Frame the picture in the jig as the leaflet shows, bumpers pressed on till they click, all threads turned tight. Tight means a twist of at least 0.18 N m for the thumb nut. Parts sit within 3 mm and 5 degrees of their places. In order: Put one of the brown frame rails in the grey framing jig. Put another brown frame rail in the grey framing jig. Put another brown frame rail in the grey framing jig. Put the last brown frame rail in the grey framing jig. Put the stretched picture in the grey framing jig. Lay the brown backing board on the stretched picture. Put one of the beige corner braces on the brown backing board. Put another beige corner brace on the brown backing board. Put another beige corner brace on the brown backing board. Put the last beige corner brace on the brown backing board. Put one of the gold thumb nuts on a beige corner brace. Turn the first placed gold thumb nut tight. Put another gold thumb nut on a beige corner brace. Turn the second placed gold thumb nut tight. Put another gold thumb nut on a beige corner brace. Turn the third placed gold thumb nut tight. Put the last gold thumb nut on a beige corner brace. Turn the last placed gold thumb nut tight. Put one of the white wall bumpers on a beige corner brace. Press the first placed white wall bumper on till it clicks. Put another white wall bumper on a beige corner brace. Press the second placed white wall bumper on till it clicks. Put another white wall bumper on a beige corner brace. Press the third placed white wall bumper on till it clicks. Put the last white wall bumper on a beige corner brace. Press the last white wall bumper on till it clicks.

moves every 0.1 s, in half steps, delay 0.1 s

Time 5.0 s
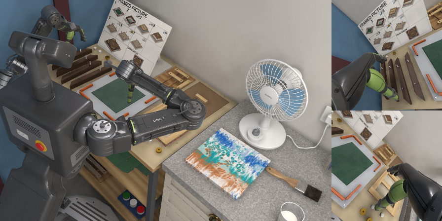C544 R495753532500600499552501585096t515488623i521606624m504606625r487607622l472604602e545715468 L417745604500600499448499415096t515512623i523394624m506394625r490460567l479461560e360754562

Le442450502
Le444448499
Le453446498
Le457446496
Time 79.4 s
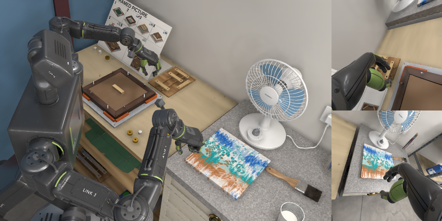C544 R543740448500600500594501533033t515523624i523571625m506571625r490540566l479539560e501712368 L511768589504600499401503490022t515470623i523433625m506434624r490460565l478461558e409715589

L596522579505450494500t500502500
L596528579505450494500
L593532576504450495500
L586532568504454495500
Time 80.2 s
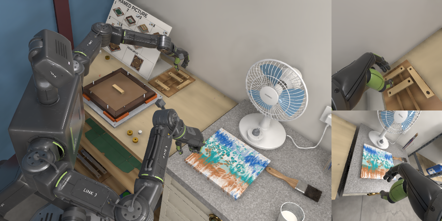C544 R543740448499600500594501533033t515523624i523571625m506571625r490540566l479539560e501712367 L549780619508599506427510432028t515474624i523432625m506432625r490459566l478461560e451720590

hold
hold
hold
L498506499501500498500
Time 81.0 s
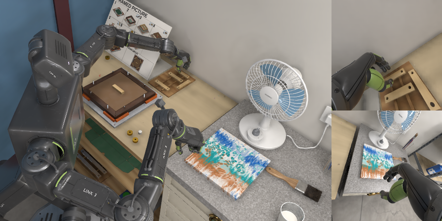C544 R543740448499600500594501533033t515523624i523571625m506571625r490540566l479539560e501712367 L551786621508599508430512429028t515474624i523432625m506432625r490459566l478461560e455722589

L498518499t500496501i500505500m500505500
L498510499
L497504498t500496500i500505500m500505500
Lt500495500i500505500m500505500
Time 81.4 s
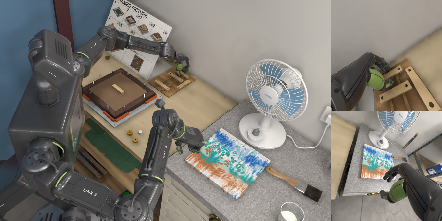C544 R543740448499600500594501533033t515523624i523571625m506571625r490540566l479539560e501712368 L551790621508599508430512429021t515472625i524436625m506435626r490459566l478461560e456723588

Lt500495500i500505500m500505500
L498496499t500499500i500501500m500501500
Lt500493498i499502499m500503498r500500499l501500499
Lt501487496i499505498m500505497r500500497l501500497
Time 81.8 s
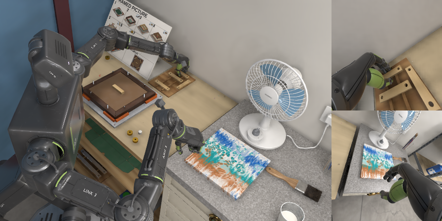C544 R543740448499600500594501533033t515523624i523571625m506571625r490540566l479539560e501712367 L551790621508599508430512429017t515470625i524439626m506438626r490459566l478461560e456723588

Lt502483494i499507497m500507496
Lr500500497l501500497
Lt501484495i499509498m499508497r500500497l501500497
Li499509498
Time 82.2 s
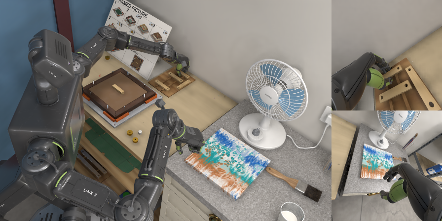C544 R543740448499600500594501533033t515523624i523571625m506571625r490540566l479539560e501712368 L551791621508599508430512429014t515468624i524439625m507439625r490460563l479461557e456723588

Lr500500497l500500498
Ll500500498
L498496496m500508497r500500497
hold
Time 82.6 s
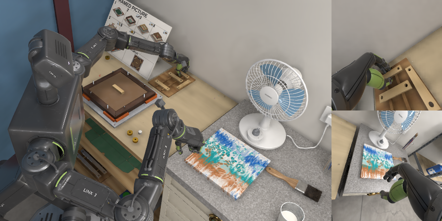C544 R543740448499600500594501533033t515523624i523571625m506571625r490540566l479539560e501712367 L551791621508599508430512429014t515468624i524439626m506439625r491460559l479461553e456723589

Lr499499498l500499499
L498496499
hold
L498492499r500499499l500499499
L497486498
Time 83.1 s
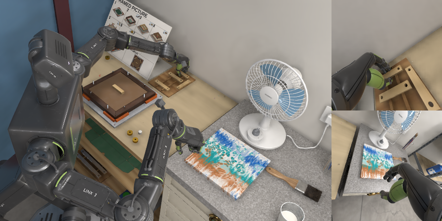C544 R543740448499600500594501533033t515523624i523571625m506571625r490540566l479539560e501712367 L551790621508599508430512429014t515468624i524440626m506439625r490459557l479460552e456723588

L492474491501504498500
L482462481501514498500r500498499l500499499
L466454468500526500500
L452452454500538500500
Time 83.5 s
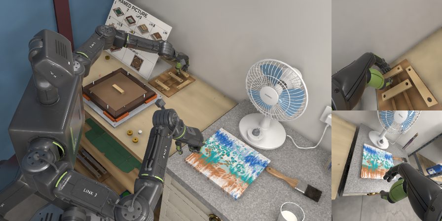C544 R543740448499600500594501533033t515523624i523571625m506571625r490540566l479539560e501712367 L548785618510599508425513435014t515468624i524440626m506439625r490457556l478458551e448721591

L441454443498548499500
L434460435497554500500
L431464432499556502500
L432466431500558500500e420492498
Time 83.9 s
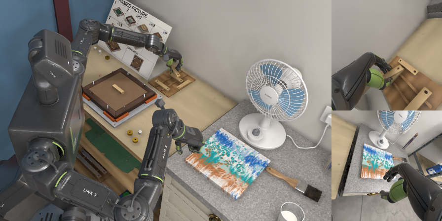C544 R543740448499600500594501533033t515523624i523571625m506571625r490540566l479539560e501712367 L537777608512599505409513460014t515468624i524440626m506439625r490457556l478458550e434717593

L431468432500560500500e427498496
L431470432497560500500e435500492
L432472431497558500500
L431480430499558502500
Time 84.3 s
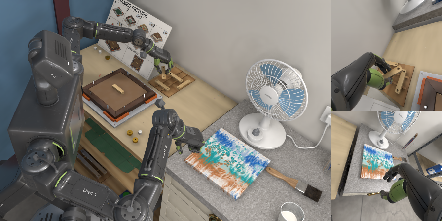C544 R543740448499600500594501533033t515523624i523571625m506571625r490540566l479539560e501712368 L523770594513599500401513502014t515468624i524440626m506439625r490457556l478458550e417716592

L432486431499558502500
L432490431497558500500
L432496431497560500500
L432500431497560500500
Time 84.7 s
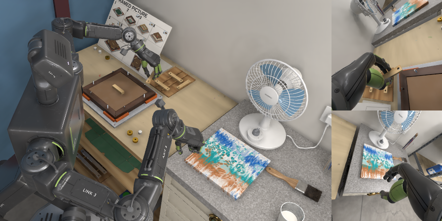C544 R543740448499600500594501533033t515523624i523571625m506571625r490540566l479539560e501712368 L508767579511599495410512543014t515468624i524440626m506439625r490457556l478458550e407716589

L432502431499558502500e481514492
L432504431499558502500e482514494
L432506431499558502500e491510495
L432508431499558502500
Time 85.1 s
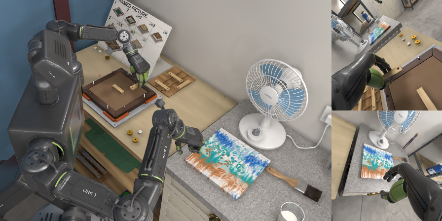C544 R543740448499600500594501533033t515523624i523571625m506571625r490540566l479539560e501712368 L492768563508599490441513580014t515468624i524440626m506439625r490457556l478458550e401719587

L434510432499558502500
L434514432499556502500
L439516439499552502500t502483495m500507497
L450520450499542502500
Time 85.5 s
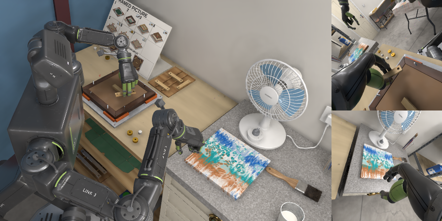C544 R543740448499600500594501533033t515523624i523571625m506571625r490540566l479539560e501712368 L477771549503599488478513597014t515468624i524440626m506439625r490457556l478458550e401719587

L465522464499530502500
L481520479500518500500
L492512491
L497504495
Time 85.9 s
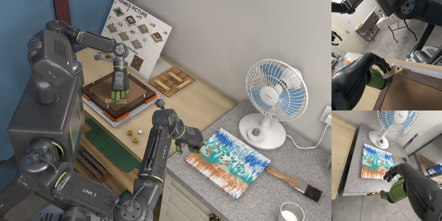C544 R543740448499600500594501533033t515523624i523571625m506571625r490540566l479539560e501712368 L471775543500599487497513599014t515468624i524440626m507439625r490457556l478458550e402719587

hold
hold
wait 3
L500500500
hold
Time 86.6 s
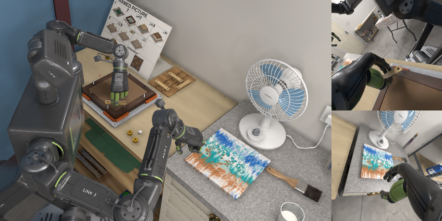C544 R543740448499600500594501533033t515523624i523571625m506571625r490540566l479539560e501712368 L471776543500599487498513599014t515468624i524440626m507439625r490457556l478458550e402719587

hold
hold
L501502496502500504500
L502508494503500505500
L501510496
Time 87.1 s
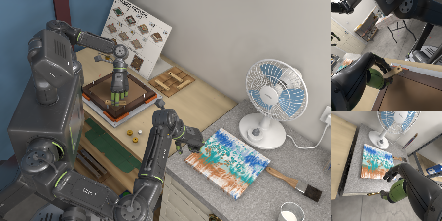C544 R543740448500600500594501533033t515523624i523571625m506571625r490540566l479539560e501712368 L471777542498599488498512599014t515468624i524440626m507439625r490457556l478458550e404718588

L500508497502500501500t503483495i498509497
L498508499
L498508499
L498508499
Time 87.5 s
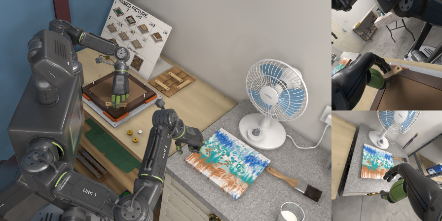C544 R543740448499600500594501533033t515523624i523571625m506571625r490540566l479539560e501712368 L471779542497599489497511599014t516468625i523439626m507439625r490457556l478458550e405718588

L498510499
L498510499
L498510499
L498508499
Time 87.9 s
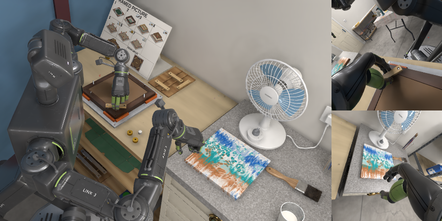C544 R543740448499600500594501533033t515523624i523571625m506571625r490540566l479539560e501712368 L471782542497599489497511599014t516468625i523439626m507439625r490457556l478458550e405718588

L500504497
L500502497
hold
L498500499
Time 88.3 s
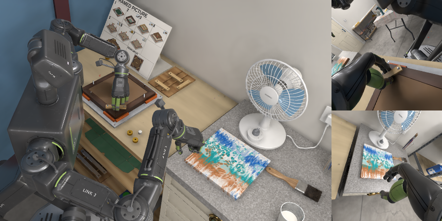C544 R543740448499600500594501533033t515523624i523571625m506571625r490540566l479539560e501712368 L471783542497599489497511599014t516468625i523439626m507439625r490457556l478458550e406718589

hold
Lt501488496i499507497m499505498
Lt500496499i500502499m500502499
L498498499t500501500i500499500m500499500
Lt500503500i500497500m500497500
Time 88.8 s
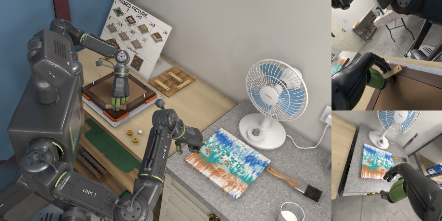C544 R543740448499600500594501533033t515523624i523571625m506571625r490540566l479539560e501712368 L471783542497599489497511599015t516469624i524438625m507438625r490457556l478458550e406718589

Lt500505500i500495500m500495500
L500498497t500509500i500491500m500492500r500502504l500502504
Lt499509500i500494500m500494500l500501503
Lt499508500r500502507l501502505
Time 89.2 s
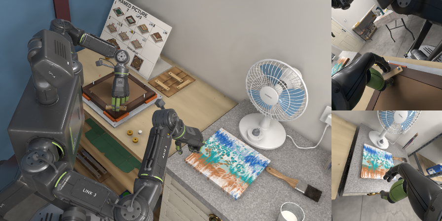C544 R543740448499600500594501533033t515523624i523571625m506571625r490540566l479539560e501712368 L471782542497599489497511599030t516475624i524430626m507430625r490459559l478460553e406718589

Lr500500504
L498490499t499504500r500500504l500500502e497508498
L500476500l500500502
L505462507500494500500t500498500r500500502
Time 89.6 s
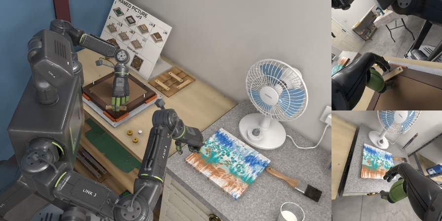C544 R543740448499600500594501533033t515523624i523571625m506571625r490540566l479539560e501712368 L471780543497599489497511599036t515481624i524430625m507430625r490459564l478460557e405719588

L516452515501482498500t500496500
L530452529503470500500t500495500i500502500m500502500r500501502l501500502
L542462544502458501500i500503500m500503500r500501501
L553474552502448501500t500498500i500502500m500502500
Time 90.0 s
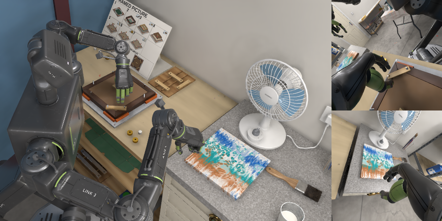C544 R543740448499600500594501533033t515523624i523571625m506571625r490540566l479539560e501712368 L476772547499599490481510598031t515476624i524431625m507431625r490460566l479461559e403719587

L558482556503442500500t500495499i500503499m500503499
L558486559504442501500t500499500i500499500m500499500e500500500
L560488560504442501500i500499500m500499500e506502502
L561490558504440501500
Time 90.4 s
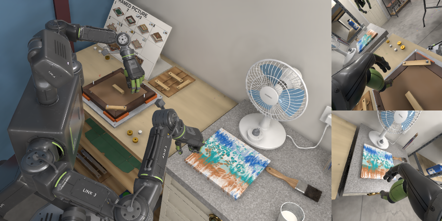C544 R543740448499600500594501533033t515523624i523571625m506571625r490540566l479539560e501712368 L491768562502600492438507578027t515474624i524432625m507432625r490460566l479461559e403719587

L561492558504440501500
L560494560504440501500
L561496561503440500500
L561500558503442500500
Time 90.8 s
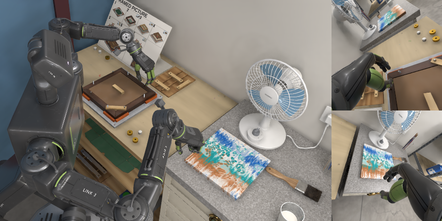C544 R543740448499600500594501533033t515523624i523571625m506571625r490540566l479539560e501712368 L504767575503600495410505543028t515474624i524432625m507432625r490460566l479461559e407716589

L561504558503442502500
L561508558503440502500
L562514560503440502500
L562520560503440502500
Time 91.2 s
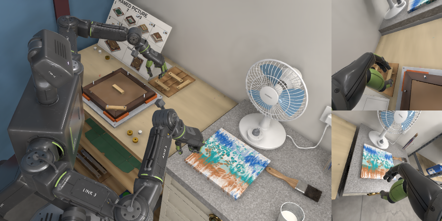C544 R543740448499600500594501533033t515523624i523571625m506571625r490540566l479539560e501712368 L518770589503600498400503500028t515474624i524432625m507432625r490460566l479461559e417714591

L560522560503440502500
L560526560503440502500
L560528560503440502500
L558526556503442502500
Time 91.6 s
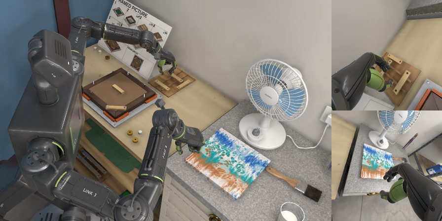C544 R543740448499600500594501533033t515523624i523571625m506571625r490540566l479539560e501712368 L532776602501600499410500457028t515474624i524432625m507432625r490460566l479461559e433717593

L553524552503448502500
L543522542502458501500
L527516527502470501500
L513506513502482501500
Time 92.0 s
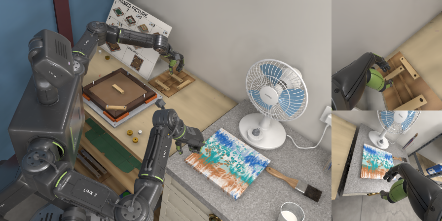C544 R543740448499600500594501533033t515523624i523571625m506571625r490540566l479539560e501712368 L541780611500600499426499433028t515474624i524432625m507432625r490460566l479461559e445719591

L505500504
hold
hold
hold
L498508499
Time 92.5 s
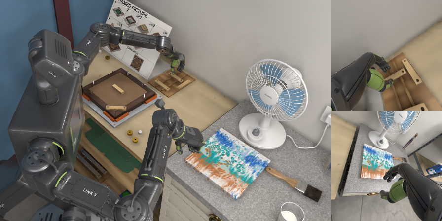C544 R543740448499600500594501533033t515523624i523571625m506571625r490540566l479539560e501712367 L542781612499600499430499429028t515474624i524432625m507432625r490460566l479461559e448720591

L498518499
L496526499
L497530498501502498500e507500501
L498526499
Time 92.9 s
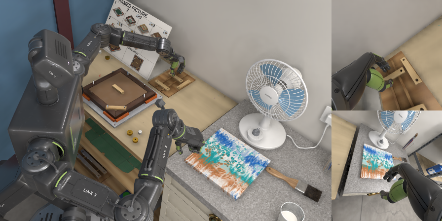C544 R543740448499600500594501533033t515523624i523571625m506571625r490540566l479539560e501712368 L542785612499600499430499429028t515474624i524432625m507432625r490460566l479461559e449721591

L498518499t500496500i500504500m500505500
L497510498
L497504498t500496500i500504500m500505500
Lt500496500i500505500m500505500
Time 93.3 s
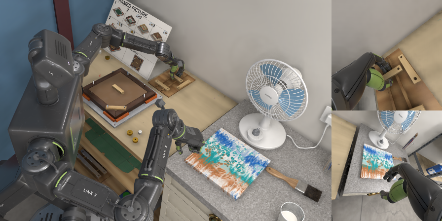C544 R543740448499600500594501533033t515523624i523571625m506571625r490540566l479539560e501712368 L542790612500600500429500429022t515471624i524435625m507435625r490460566l479461559e450721590

Lm500505500
Lt500501500i500505500m499500500
Lt500496499i500501499m499502499
Lt501490497i499503499m500504498r500500498l500500498
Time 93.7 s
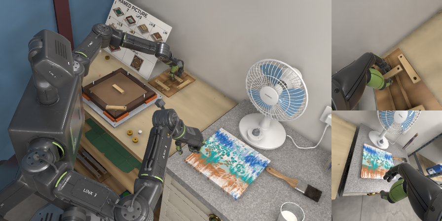C544 R543740448499600500594501533033t515523624i523571625m506571625r490540566l479539560e501712368 L542790612500600500429500429017t515470625i524439626m507439626r490460566l479461559e450721590

Lt502483495i499505498m500507497r500500497
Li499506498m500507497r500500497l500500497
Li499508498m499508497r500500497
Lt501486496r500500497l501499498
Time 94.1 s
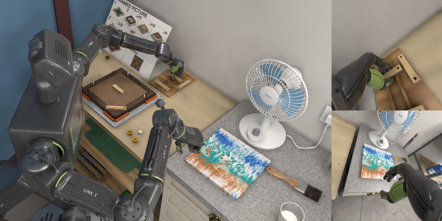C544 R543740448499600500594501533033t515523624i523571625m506571625r490540566l479539560e501712368 L542790612500600500429500429015t515468624i524438625m506439625r490460563l479461557e450721590

Lr500500497l501499498
Lr500500497l500499498
hold
Lr500499497l500500498
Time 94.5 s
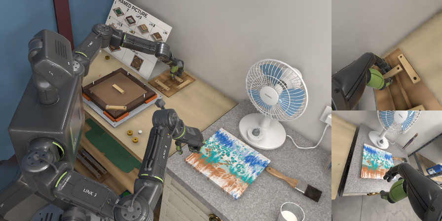C544 R543740448499600500594501533033t515523624i523571625m506571625r490540566l479539560e501712368 L542790612500600500429500429014t515468624i524439626m506439625r491460559l479459554e450721590

hold
L497496498l500499498
Lr499499499
L498492499
L498486499
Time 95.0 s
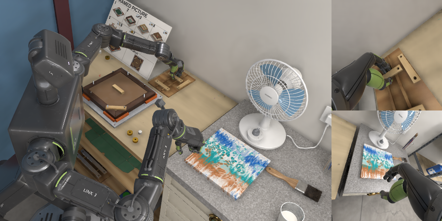C544 R543740448499600500594501533033t515523624i523571625m506571625r490540566l479539560e501712368 L542790612500600500429500429014t515468624i524439626m506439625r490459557l478459552e449721590

L492476494500502500500r500498499
L482464484500508500500
L468452467500516500500
L450446453500526500500
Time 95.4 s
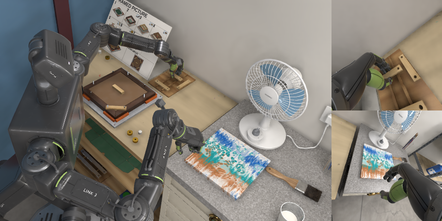C544 R543740448499600500594501533033t515523624i523571625m506571625r490540566l479539560e501712368 L540785610500600500426500432014t515468624i524439626m506439625r490457556l478458551e444719592

L438446440500534500500
L428452430500540500500
L424460425500542500500
L423468423499542502500
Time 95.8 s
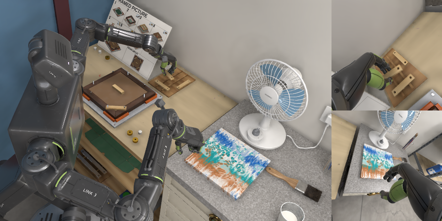C544 R543740448499600500594501533033t515523624i523571625m506571625r490540566l479539560e501712367 L528775599500600501413500450014t515468624i524439626m506439625r490457556l478458551e430716593

L423478421499544502500
L423492421499544502500e423494485
L431506430497540500500
L442516441497534500500
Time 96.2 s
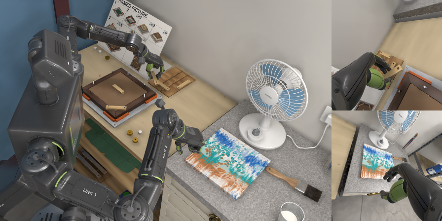C544 R543740448499600500594501533033t515523624i523571625m506571625r490540566l479539560e501712368 L511771583500600501402500479014t515468624i524439626m506439625r490457556l478458551e412714590

L458520459499524502500
L476518476499512502500
L489514488
L497506495498502499500
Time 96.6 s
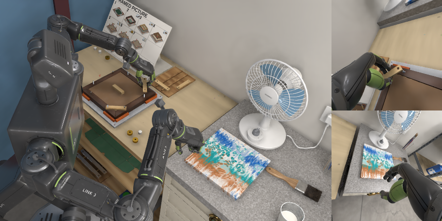C544 R543740448499600500594501533033t515523624i523571625m506571625r490540566l479539560e501712368 L502775574500600500400500498014t515468624i524439626m506439625r490457556l478458551e404712588

hold
L498496499
hold
L498500499500502500500
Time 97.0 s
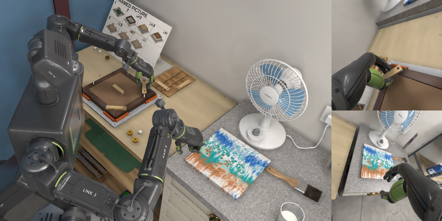C544 R543740448499600500594501533033t515523624i523571625m506571625r490540566l479539560e501712368 L502776574500600500400500498014t515468624i524439626m506439625r490457556l478458551e404712588

L500504500500504500500
L503508500
L501508498498502499500
L500506497
